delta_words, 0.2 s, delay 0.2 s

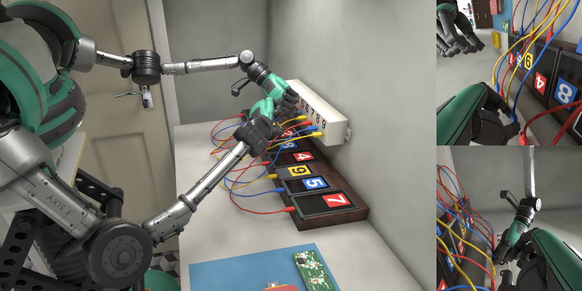R 142 376 716, 69 50 52, -32 -43 84, 9, tips 18 30 106, 18 64 108, 6 43 74, -10 40 66, -21 39 60. L 221 400 835, 79 61 5, 1 -8 100, 1, tips 19 -38 124, 15 -62 125, 7 -45 63, -10 -43 56, -22 -42 51. Base. Camera 1418, -3 52 85, 100 6 0

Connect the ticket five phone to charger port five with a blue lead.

R right 1 down 1 tipaway 0 open 1t500500500i500500500m500500500r500500500l500500500 L right 6 down 1 away 2 cw 1 close 1t499477490i505526489m500500500r500500500l500500500 B500500500
